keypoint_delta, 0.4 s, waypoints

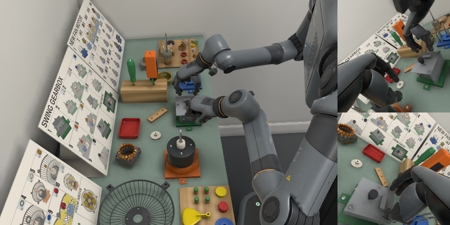R 23 824 952, 0 100 -2, -98 1 19, 41, tips 17 18 124, 26 75 125, 6 75 124, -13 40 67. L 50 787 775, -25 95 18, 77 31 -56, 9, tips 17 -29 124, 25 -64 125, 6 -44 75, -13 -41 67. Base. Camera 933, -4 70 71, 100 6 0

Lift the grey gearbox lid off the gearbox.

R499529495496501505504501503t500500500i500500500m500500500r500501500 L500500500503502497496499502t500500500i500500500m500500499r500500500 B500500500
